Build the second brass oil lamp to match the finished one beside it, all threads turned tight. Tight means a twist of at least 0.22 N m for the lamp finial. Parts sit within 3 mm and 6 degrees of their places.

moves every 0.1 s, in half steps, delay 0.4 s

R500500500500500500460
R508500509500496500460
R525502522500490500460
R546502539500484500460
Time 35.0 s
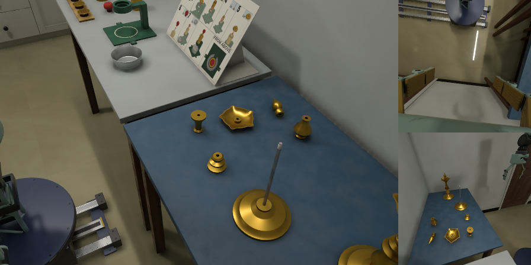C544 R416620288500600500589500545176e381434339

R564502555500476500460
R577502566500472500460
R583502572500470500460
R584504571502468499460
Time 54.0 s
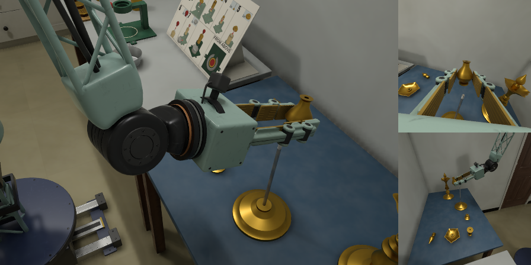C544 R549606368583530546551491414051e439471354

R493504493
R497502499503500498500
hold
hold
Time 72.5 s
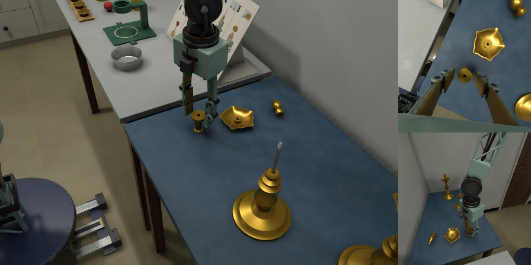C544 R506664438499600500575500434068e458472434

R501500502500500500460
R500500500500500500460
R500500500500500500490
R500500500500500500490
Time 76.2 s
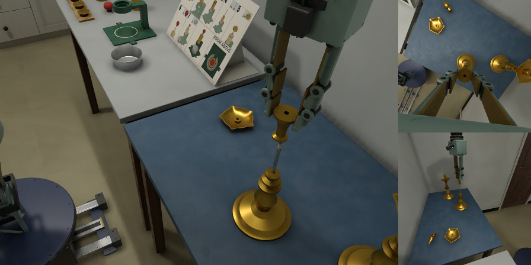C544 R544597364499600501575501434045e444458390

hold
R502508499
R502518499
R502522499
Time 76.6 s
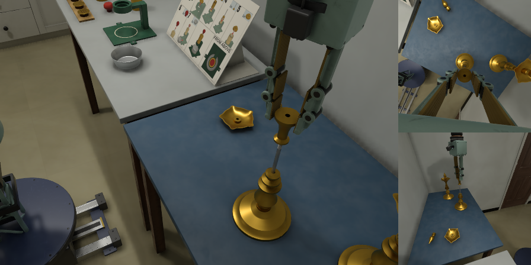C544 R544597363500600500575500434045e444457390

R500518500
hold
hold
hold
R500520500
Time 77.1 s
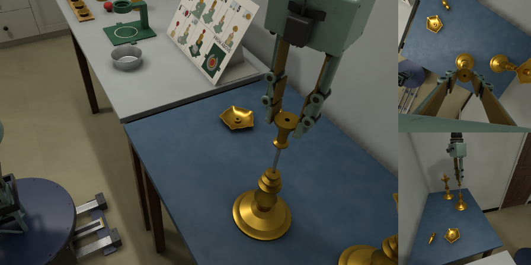C544 R545600363499600500575501434045e445459390

R500546500
R500572500
R500576500
R500568500
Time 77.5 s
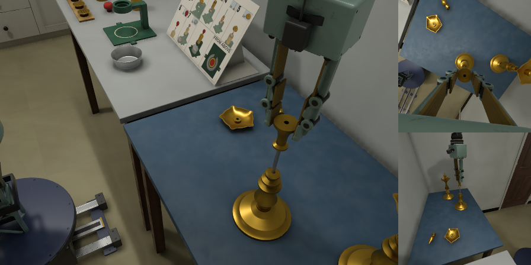C544 R545601363500600500575500434045e445459390

R500554500
R500532500
R500516500499500498527
hold
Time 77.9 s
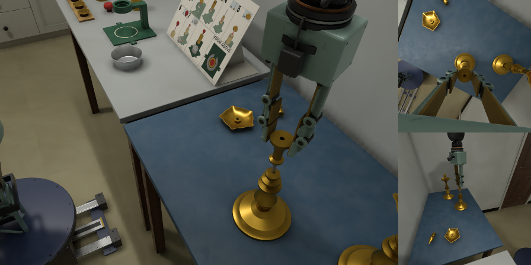C544 R545614363499600500575501434045e450465389

R500504500
hold
hold
hold
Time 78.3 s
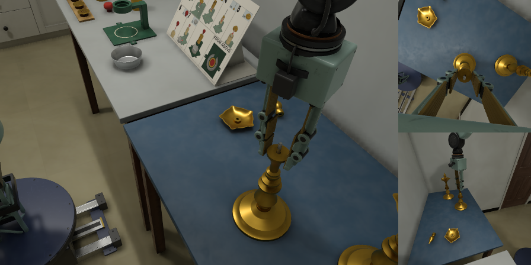C544 R545622363500600500575500434046e452469388

hold
hold
R501480502500500500540
R505462507500500500540
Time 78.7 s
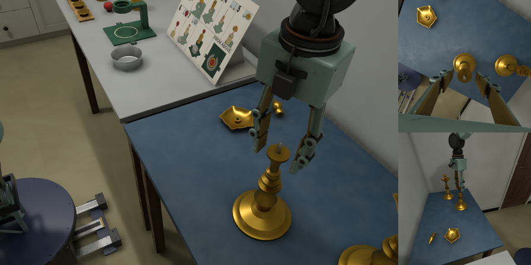C544 R545622363500600500575500434073e452469388

R523454530500500500540
R540466555500500500540
R541496578500500500533
R523524591
R502550595
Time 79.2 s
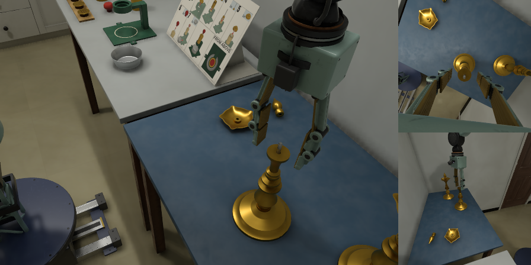C544 R545617364500600500575500434090e451467389

R488560593
R481558590
R480558588
R480560588
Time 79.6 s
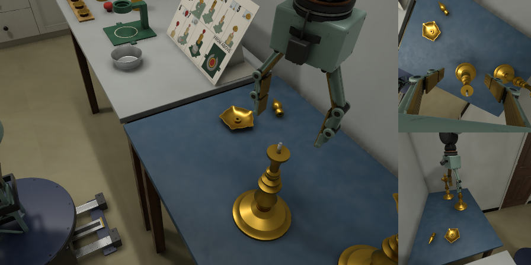C544 R552618380500600499575500434130e454469397

R480560588
R481560590
R480560588
R480560588
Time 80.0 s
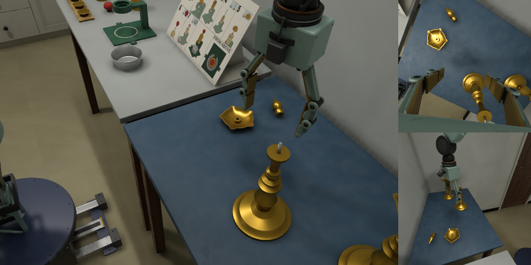C544 R548630399500600499575499434130e457470408

R482560587
R480558588
R481558586
R484552579
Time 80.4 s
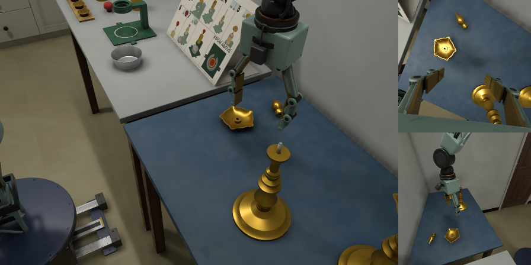C544 R544643417500600499575499434130e460474419

R486546568
R489536551
R491526540
R495514525
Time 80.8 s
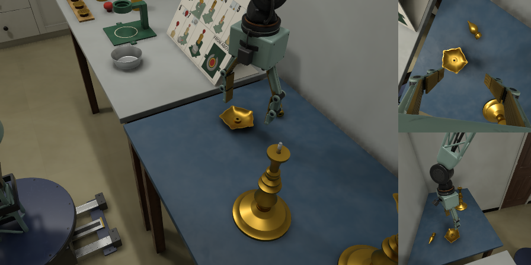C544 R540655435500600499575499434130e463480430

R497510514
hold
hold
hold
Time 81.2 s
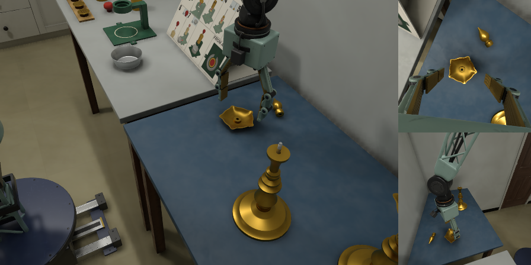C544 R538662446500600499575499434130e465485438

hold
hold
R500518500
R500536500
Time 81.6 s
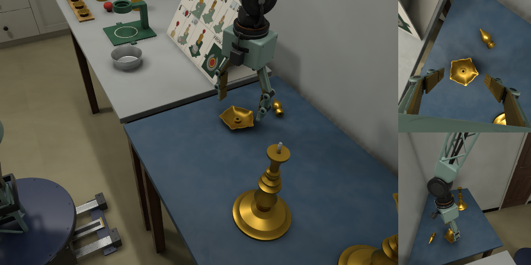C544 R538663447500600500575499434130e465485439

R500552500
R500550500
R499540498
R500528500
R500510500
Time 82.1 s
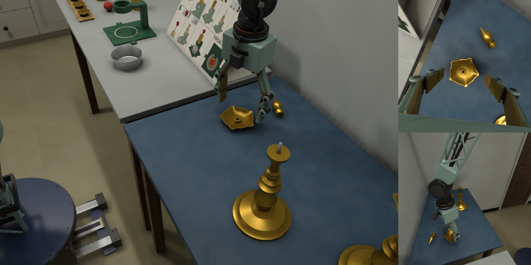C544 R538666447500600500575500434130e467488439

hold
hold
R500500500500500500460
R500500500500500500460
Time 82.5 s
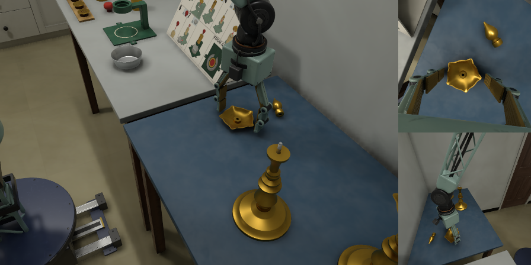C544 R538675447500600500575500434130e470494439

R500500500500500500460
R500500500500500500460
R500500500500500500460
R500500500500500500490
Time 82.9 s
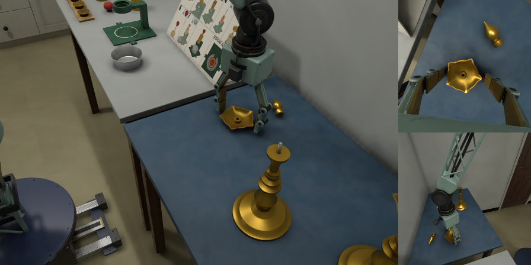C544 R538675447500600500575500434125e470494439

R500502500500500500490
R500502500500500500490
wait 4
R501480497
R502456492
R502428474
R503416452
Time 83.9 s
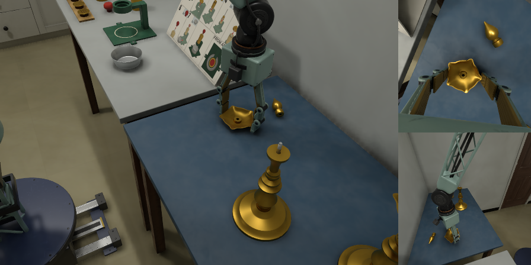C544 R538675447500600500575500434106e470494439

R506414431
R508416419
R509422417
R507422415
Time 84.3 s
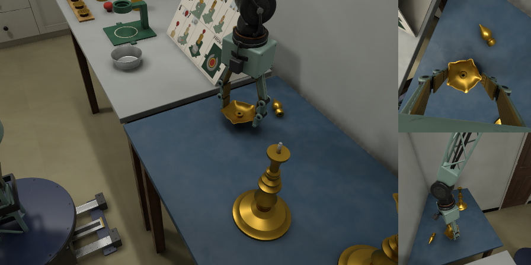C544 R538665443501600500575499434106e467488438

R510422416
R509422414
R509424417
R507422415498500501500
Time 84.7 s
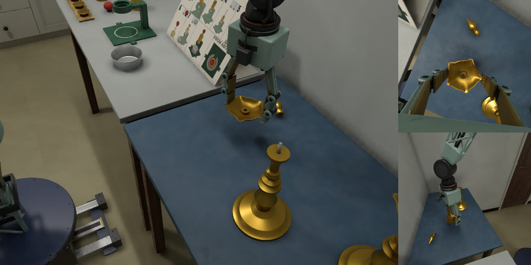C544 R540648427501600501575500434106e461477427

R507424415
R509424417
R507424418
R507426415
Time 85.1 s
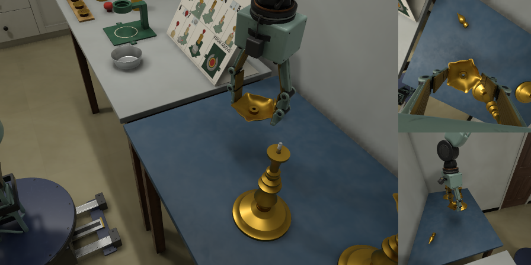C544 R541632409501600501575500434106e456468416

R509434409
R510446404
R508470405
R508488412
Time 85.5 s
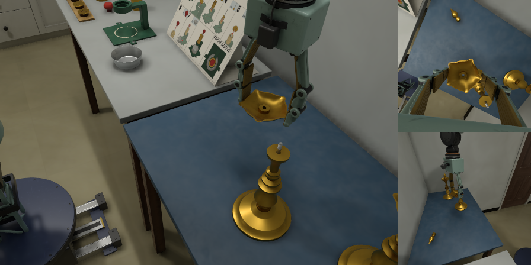C544 R543616392500600501575500434106e450461406

R508504429
R506508448
R503506469
R502502484
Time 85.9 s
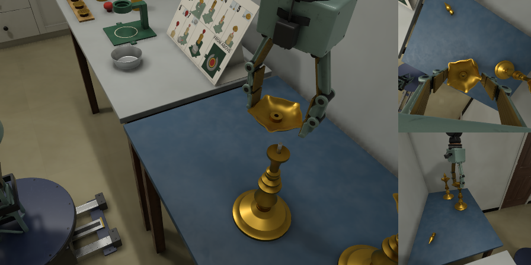C544 R545607372500600501575501434106e447460395

hold
hold
hold
hold
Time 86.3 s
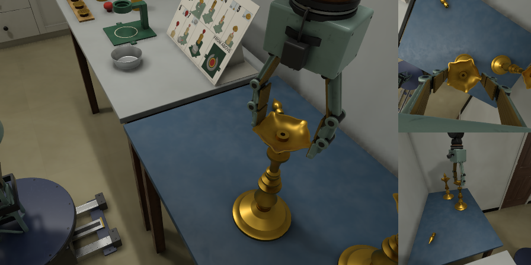C544 R546608363500600501575501434106e448463389

hold
R500510500
R500518500
R500522500
R500516500
